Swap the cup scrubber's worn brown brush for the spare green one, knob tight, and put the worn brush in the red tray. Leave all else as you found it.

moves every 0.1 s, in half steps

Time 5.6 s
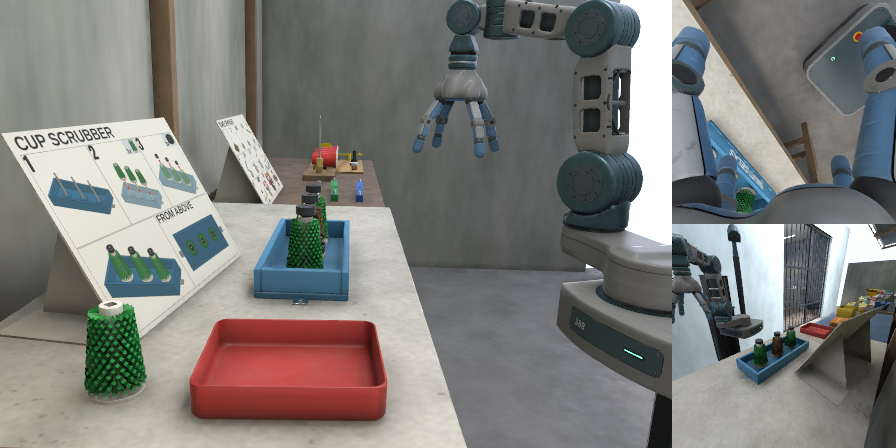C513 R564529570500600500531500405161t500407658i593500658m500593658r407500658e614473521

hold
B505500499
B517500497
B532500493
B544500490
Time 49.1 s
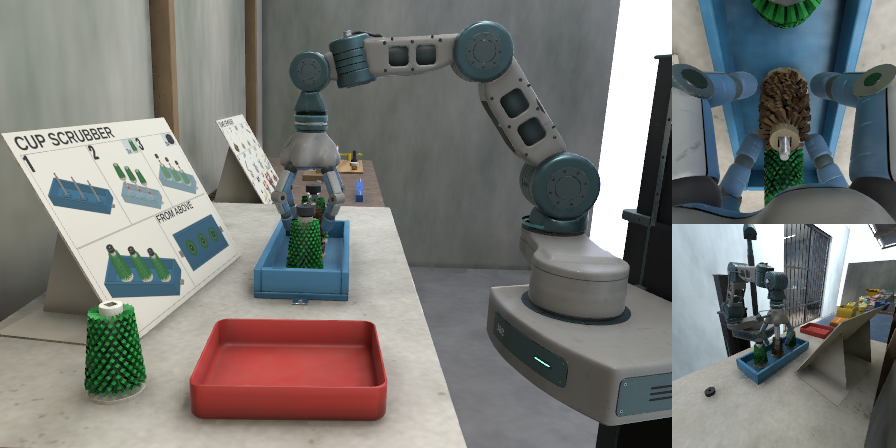C513 R487559514500600500570500429073t500454657i545500657m500545657r454500657e559485509

hold
Rt500510500i490500500m500490500r510500500
Rt500511500i489500500m500489500r511500500
Rt500511500i489500500m500489500r511500500
Rt500511500i489500500m500489500r511500500
Rt500501500i498500500m500498500r502500500
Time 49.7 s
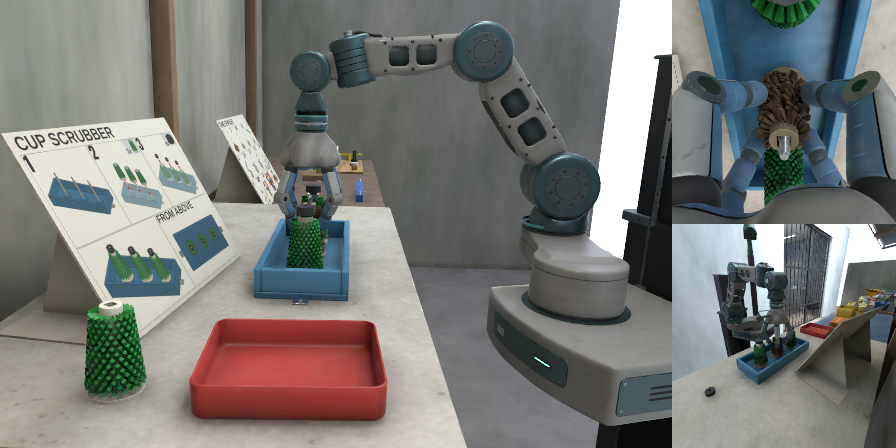C513 R487559514500600500570500429050t500466657i534500657m500535657r465500657e559485509

Rt500505498i492500497m500491497r509500497
Rt500510495i483500492m500482492r518500492
Rt500513494i479500490m500478490r522500490
R500494500i480500491m500479491r521500491
R500482500
R500464500i481500492
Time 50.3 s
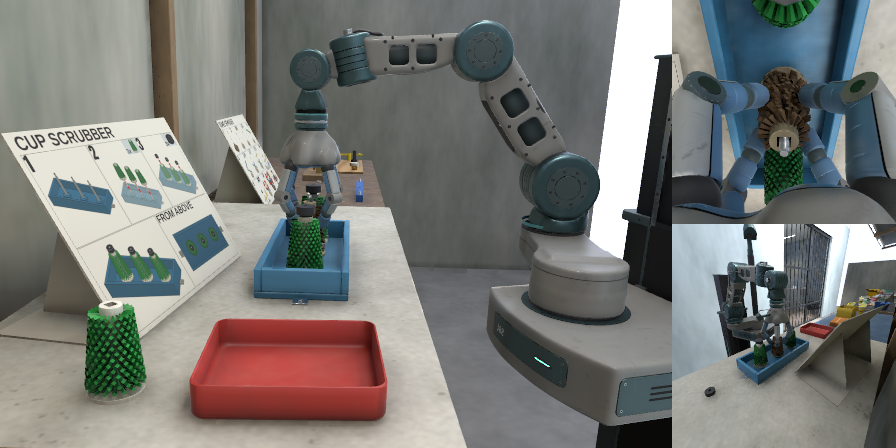C513 R488559514500600500570500429046t500468656i532500656m500533657r467500657e559484509

R500448500
R500430500
R500412500
R500408500
R500424500
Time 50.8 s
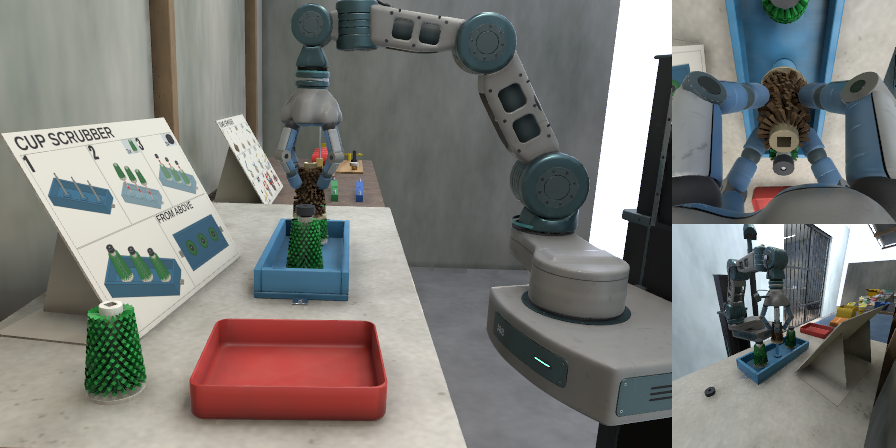C513 R488541514499600500570500429046t500468656i532500656m500533657r467500657e560481509

R499442497e490466482
R500448496e493464481
R498454475501494498500e495482482
R504462447501484498500e497494483
R504474414500476500500
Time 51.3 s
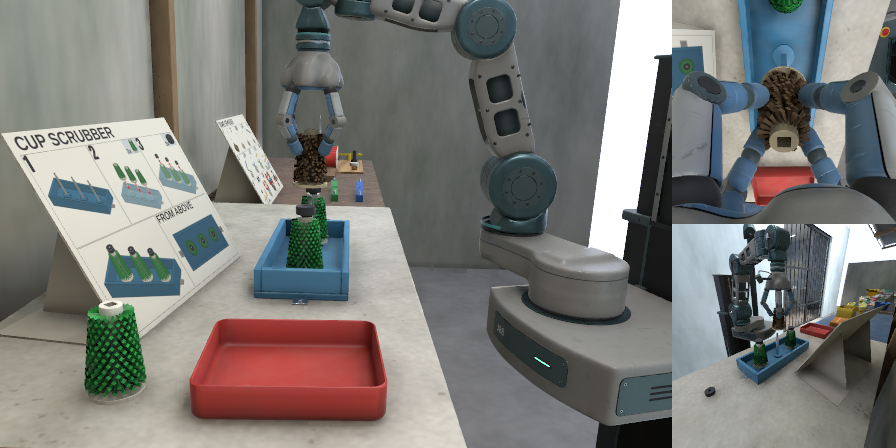C513 R488525509500600500573500432046t500468656i532500656m500533657r467500657e558476505

R504490396500474500500
R504500394500472500500
R504504394500472500500
R505502392500472500500
R505500392498472499500
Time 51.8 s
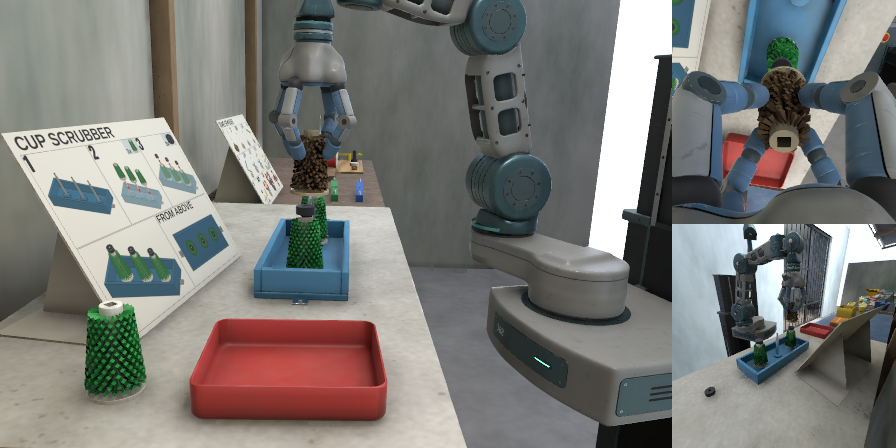C513 R489524483499600500587501451046t500468656i532500656m500533657r467500657e558474498

R505502392499472497500
R505502392500472500500
R505504392500472500500
R504506394498472499500
R504514394498472499500
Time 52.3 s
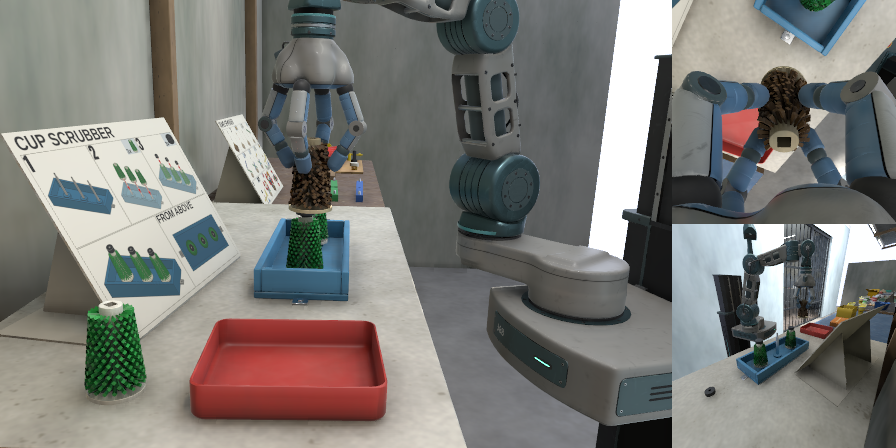C513 R491525452500600500597500477046t500468656i532500656m500533657r467500657e551475488

R504520394500472500500
R505526397500474500500
R505536399500474500500
R505542403499476502500
R504546405499476502500
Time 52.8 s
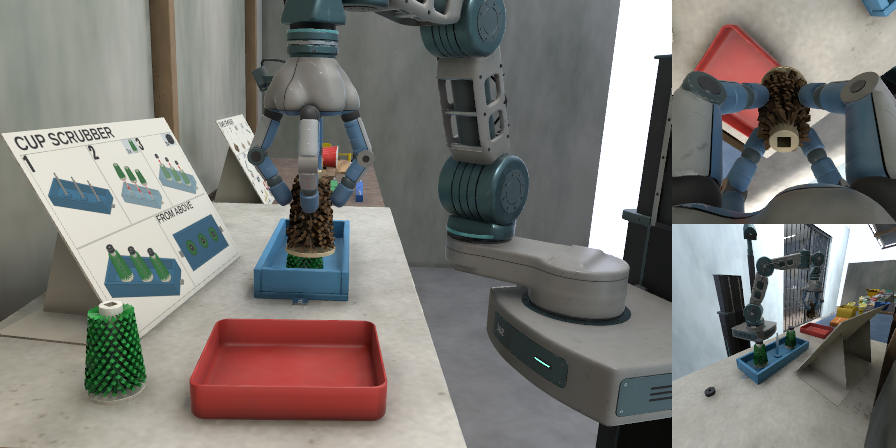C513 R492533425500600500600500502046t500468656i532500656m500533657r467500657e543477474

R504552414499478502500
R504560425499482502500e480520453
R503556446498486499500t500511496r521500491e481522469
R501544474
R501528494
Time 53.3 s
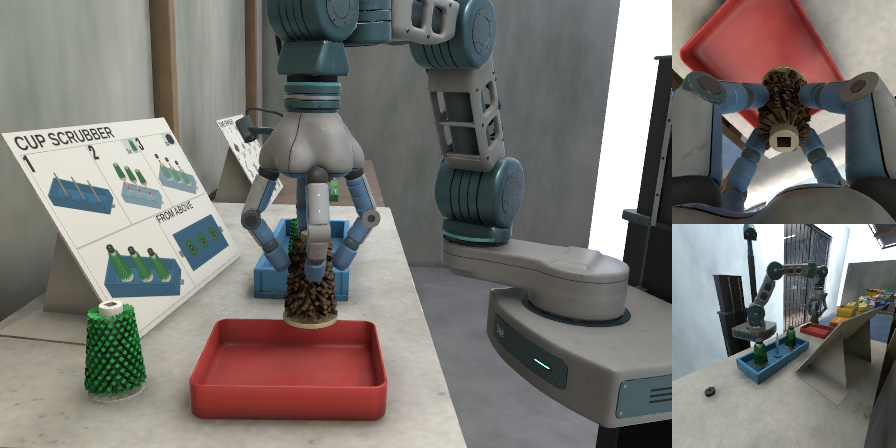C513 R493547408501600501599499517046t500468656i532500656m500533657r467500657e538481463

R500512500499500502500
hold
R500500500
hold
R499504502
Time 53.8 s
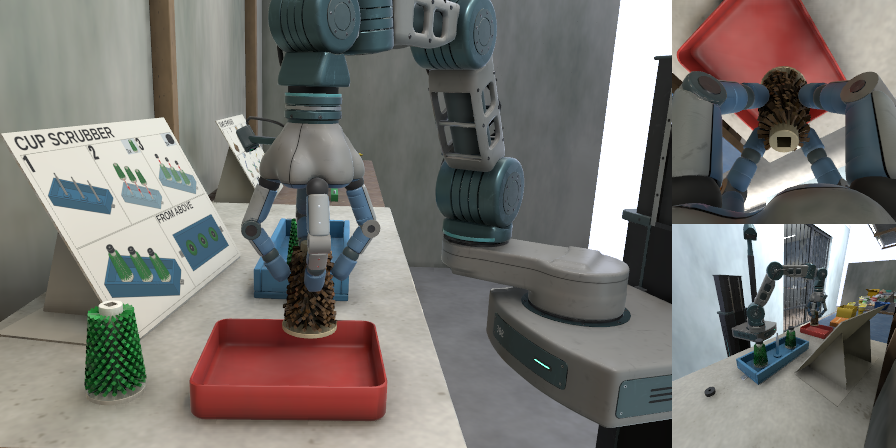C513 R493549408500600500599500517046t500468656i532500656m500533657r467500657e539481464

R499514502
R499528502
R500546500
R500552500
R502544501
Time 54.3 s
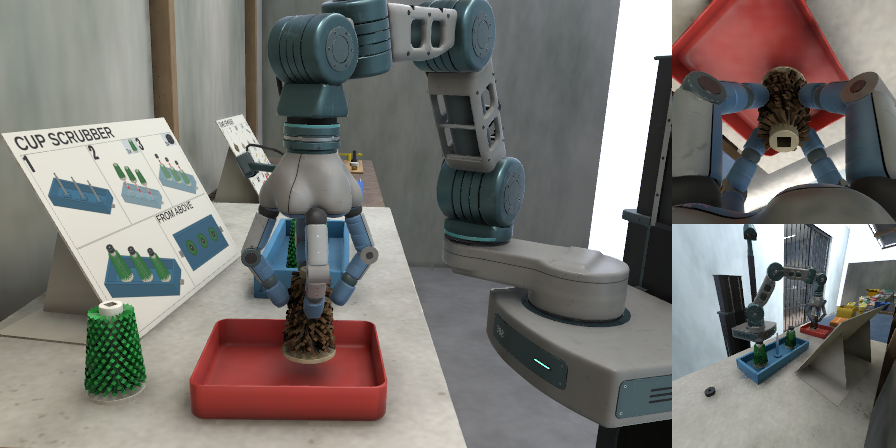C513 R493558408500600500599500517046t500468656i532500656m500533657r467500657e538482463

R502532501
R500524500
R499516502
R499508502
R500502500
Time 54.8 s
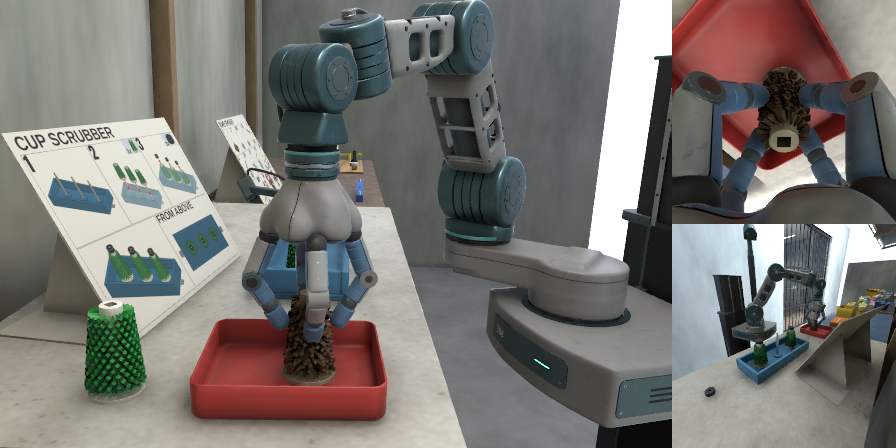C513 R493564408500600500599500517046t500468656i532500656m500533657r467500657e538483463

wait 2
Rt500506498i489500496m499488495r512500495
R500500500t500501500i499500500m500499500r501500500
R500498500t500498500i502500500m500502500r498500500
R500496500t500496500i504500500m500504500r496500500
R500484500t500491500i510500500m500509500r490500500
R500468500t500488500i513500500m500513500r488500500
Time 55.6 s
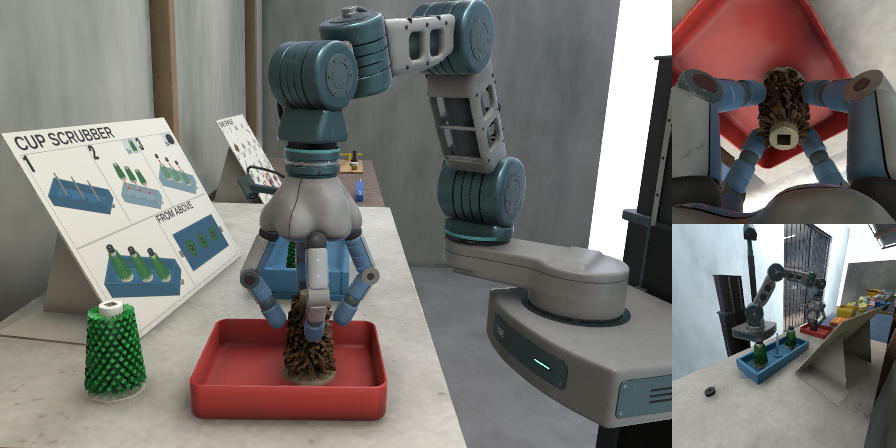C513 R493562408500600500599500517056t500462656i537500657m500538657r462500657e538483463

R500442500t500491500m500510500
R498420499500502500500t500495501
R488416497500512500500m500502500
R474430495500522500500i501500501
R464454492499530502500
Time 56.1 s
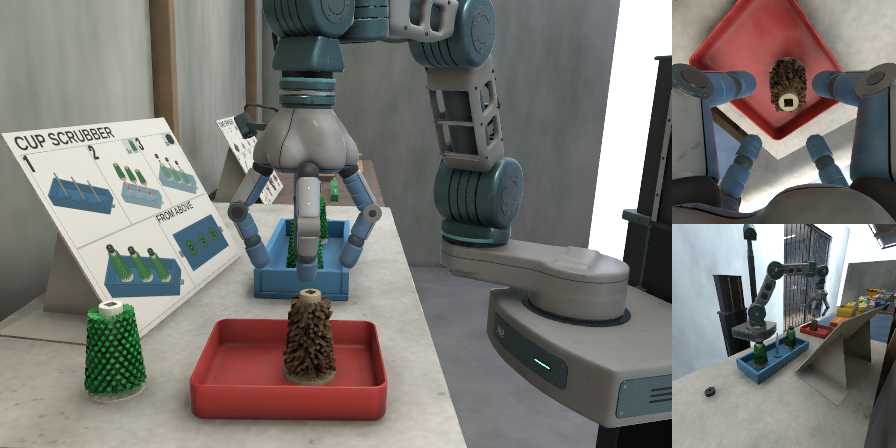C513 R491544407500600500600500508076t500453657i548500657m500547657r453500657e537481463

R460474491499534502500
R458484490499536502500
R456488491499536502500
R458490492499536502500
R460492491499536502500
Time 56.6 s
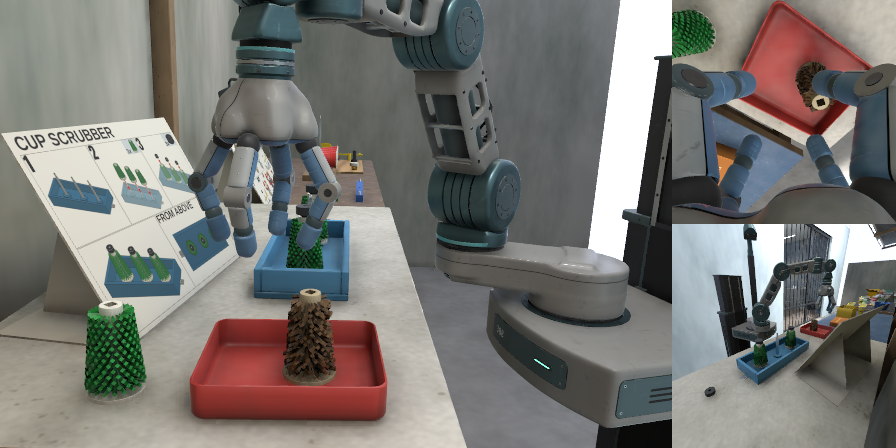C513 R479538405498600499597501476076t500453657i548500658m500547657r453500657e532482455

R460494491498536504500
R459494492498536504500
R459496492498538504500
R458498490499538502500
R458500490499536502500
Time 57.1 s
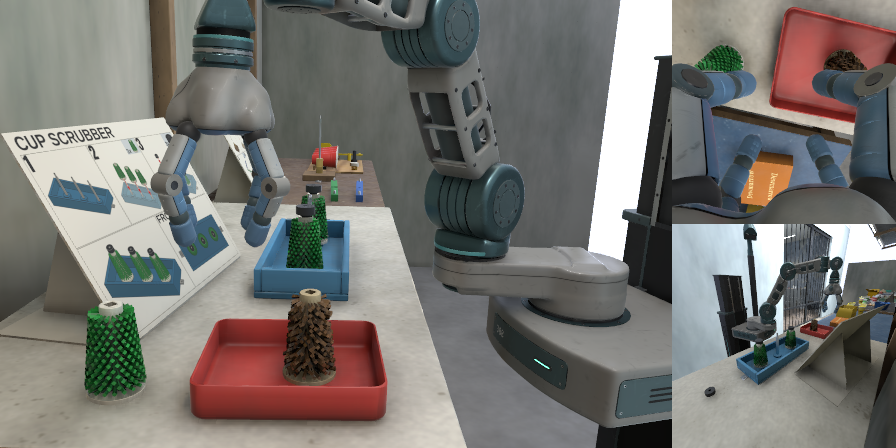C513 R468536402496600498583502444076t500453657i548500658m500547657r453500657e528482445

R460500491498536504500
R459502492497536503500
R458502492497536503500
R457504493499536502500e487508452
R460502491499536502500e491506448
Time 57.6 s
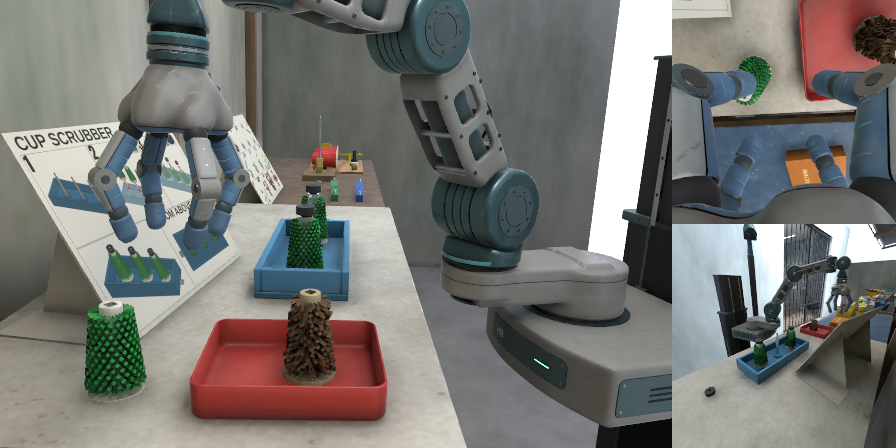C513 R458536400494600496562501422076t500453657i548500658m500547657r453500657e523484433

R461504489497536503500e488514455
R459508494497536503500e482522468
R459514494497536501500e474528479
R459520492497534501500
R459534492497532503500e471536478
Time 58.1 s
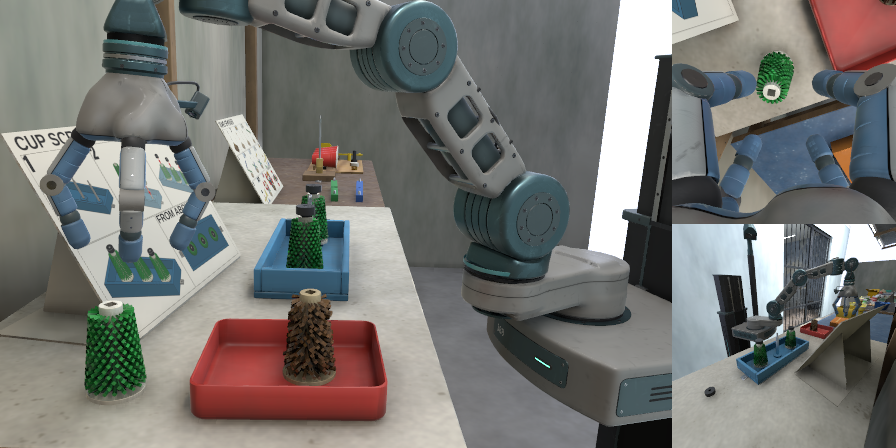C513 R446539398493600496530499405076t500453657i548500658m500547657r453500657e516490425

R464546492497528503500e476544461
R479546493499518502500
R493538497
R499520502499502502500
R502508501
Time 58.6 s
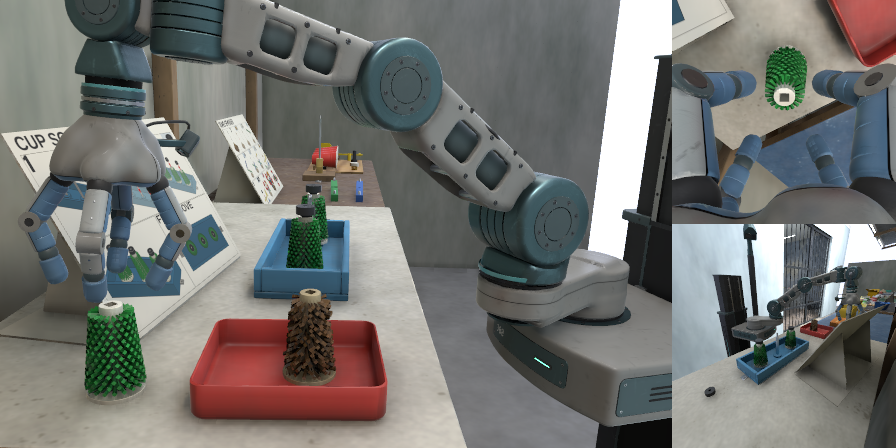C513 R441548396491599495517497401076t500453657i548500658m500547657r453500657e513500416

hold
hold
hold
hold
R499516502t500502500i496500499m500498500r502500500
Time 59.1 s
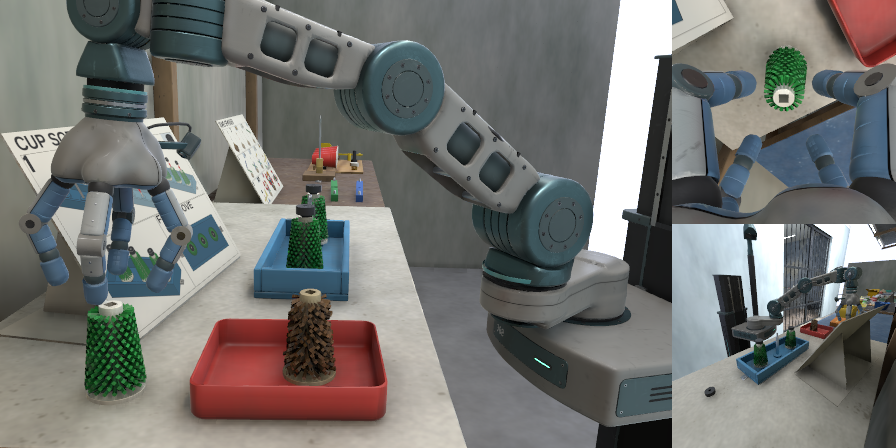C513 R441549396491599496517497401076t500453657i548500658m500547657r453500657e513500416

R501532503t500507499i489500498m500490499r510500499
R502552501t500502500i496500499m500497500r503500500
R501562503t500508498i488500497m500488497r512500497
R501558503t500499501i502500501m500502501r498500501
R501542503m500503501r497500501
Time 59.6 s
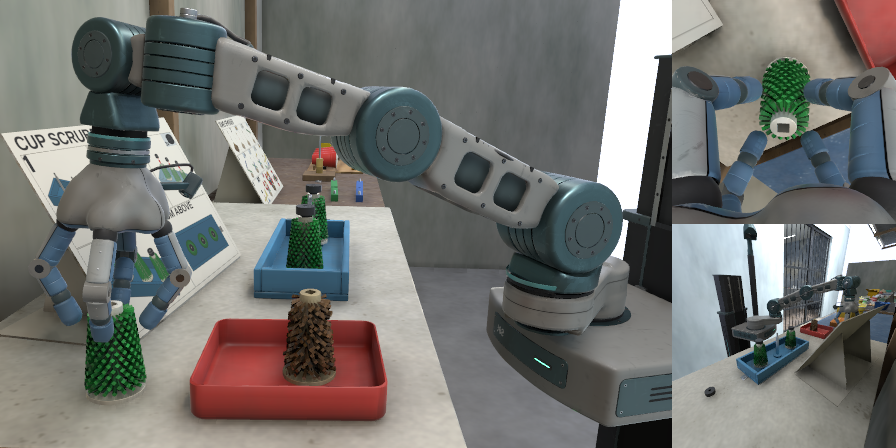C513 R441561397491599495517497401060t500460657i538500656m500538656r462500656e512513410

R501522503i506500502
Rt500499500
hold
hold
Rt500512500i488500500m500488500r512500500
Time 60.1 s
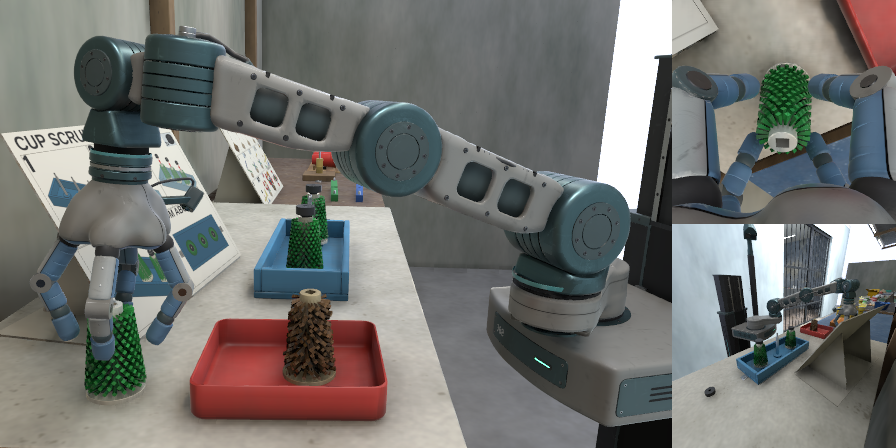C513 R441564397491599495517497401067t500457658i543500658m500543657r457500657e512516409

R500498500
Rt500513500i487500500m500488500r512500500
Rt500502499i497500499m500498499r502500499
Rt500506497i489500496m500490496r510500496
Rt500512494i481500491m500481492r518500492
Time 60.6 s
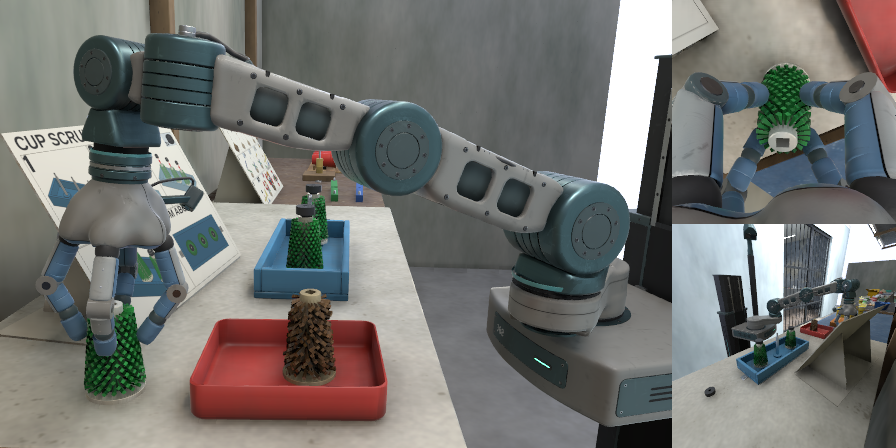C513 R441564397491599496517497401048t500467657i533500658m500534657r467500657e512515409

Rt500515494i477500490m500477491r522500491
hold
R500492500t500513495m500478491r521500491
R500478500
R500454500
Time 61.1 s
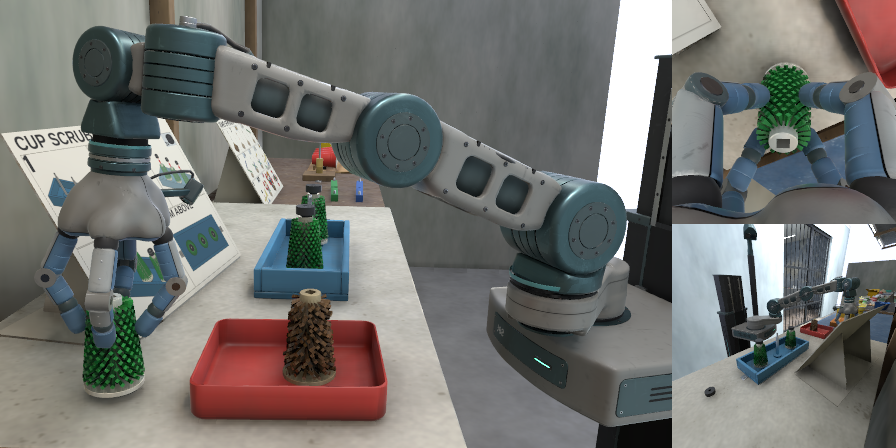C513 R441561397491599496517497401046t500469657i532500657m500533657r468500657e513513410

R500428500
R502418505
R503426512500502500500
R504438515500504500500
R506440516498504499500e502454567
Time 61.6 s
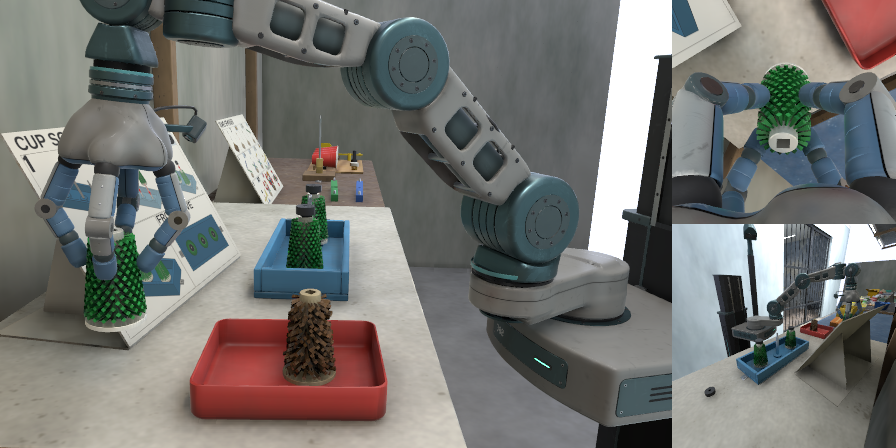C513 R442544399490599497515498401046t500469657i532500657m500533657r468500657e515494421

R512430532498508499500e505468557
R519420555498512499500
R525426571500516500500
R532444583498520499500
R539460593499522497500
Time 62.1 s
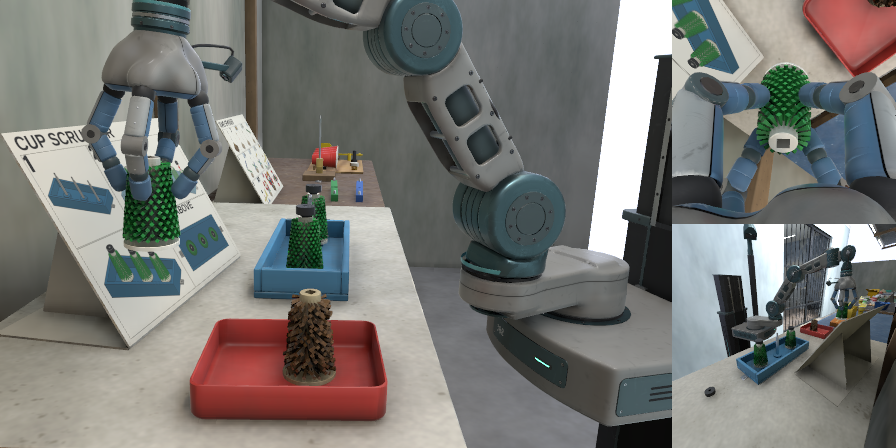C513 R449526417490599497501497400046t500469657i532500657m500533657r468500657e521484434

R542470596501524498500
R540484600501524498500
R540492600501524498500
R541496602501524498500
R542500601501524498500e546484525
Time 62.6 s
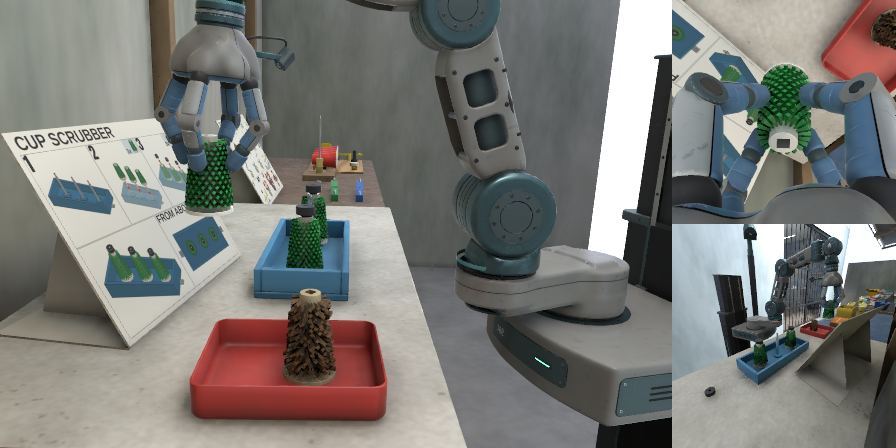C513 R459523441490600499481497402046t500469657i532500657m500533657r468500657e535476445

R542500601501524498500e540488523
R540500600501524498500
R539502602500524500500
R541502602500524500500
R541500602498524499500
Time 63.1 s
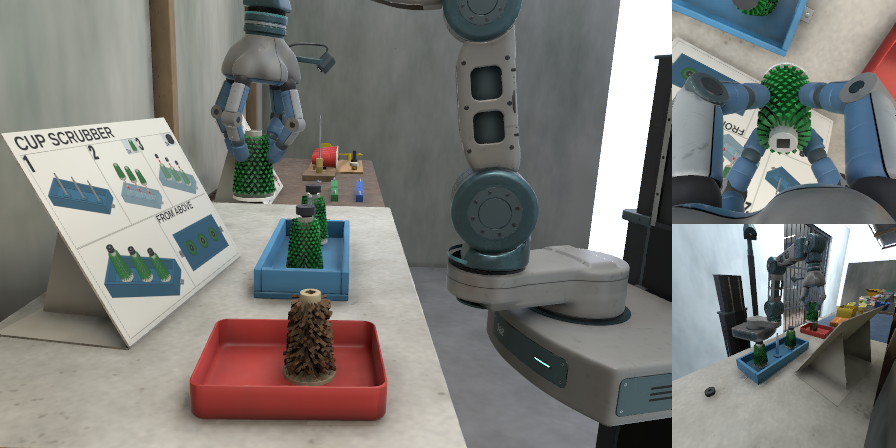C513 R470523470490600502457498410046t500469657i532500657m500533657r468500657e545473453

R541502602498524499500
R541504602500522500500
R542502601500522500500e518500543
R540502600500524500500e513500548
R539504602500524500500e515500549
